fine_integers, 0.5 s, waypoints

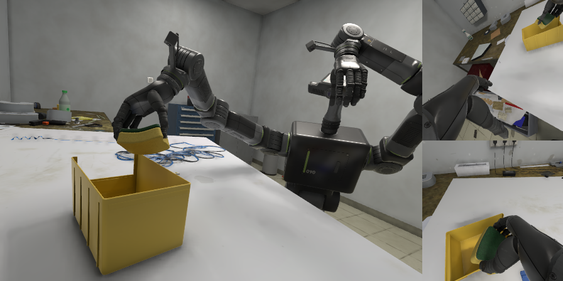R 749 -474 192, 47 34 -82, 31 -93 -21, 73, tips 16 1 124, 21 90 125, 4 89 125, -13 85 121, -28 85 109. L 434 -57 315, 0 0 -100, -100 0 0, 96, tips 15 12 123, 21 -106 124, 4 -106 125, -13 -107 122, -28 -104 102. Camera 1165 -204 278, -95 -27 -17, -29 95 11
74946,-47444,19236,-27211,-3534,-7659,7337,1555,110,12386,2082,8965,12541,388,8928,12542,-1276,8510,12150,-2780,8451,10939,43351,-5719,31484,22231,-22190,-47,9600,1505,1199,12309,2109,-10565,12424,399,-10619,12530,-1253,-10689,12154,-2813,-10437,10222

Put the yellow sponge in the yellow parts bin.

79170,-48173,16681,-27137,-1889,-8647,5868,1477,795,12422,2087,8610,12578,399,8720,12526,-1261,8231,12140,-2777,8447,10939,43390,-5655,31470,22229,-22183,-48,9600,1505,1199,12309,2109,-10565,12424,399,-10619,12530,-1253,-10689,12154,-2813,-10437,10222
